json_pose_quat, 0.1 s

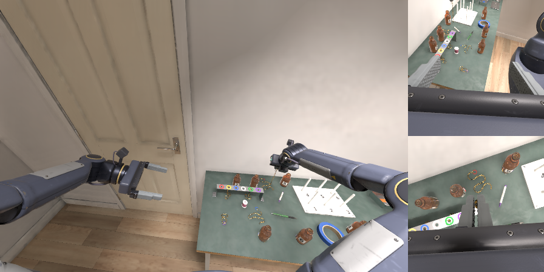R 536 -433 1052, 46 -20 -87, -40 -92 0, 4. L 379 129 1187, 0 -92 -40, -100 -3 7, 110. Base. Camera 60 -6 1608, 82 -5 -57, -6 -100 0
{"right": {"position": [0.536, -0.433, 1.052], "rotation": [0.052, 0.946, -0.196, 0.254], "gripper": 0.004}, "left": {"position": [0.379, 0.129, 1.187], "rotation": [0.402, 0.615, -0.568, 0.371], "gripper": 0.110}, "base": [0.000, 0.000, 0.000]}

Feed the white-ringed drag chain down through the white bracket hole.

{"right": {"position": [0.536, -0.414, 1.050], "gripper": 0.000}}
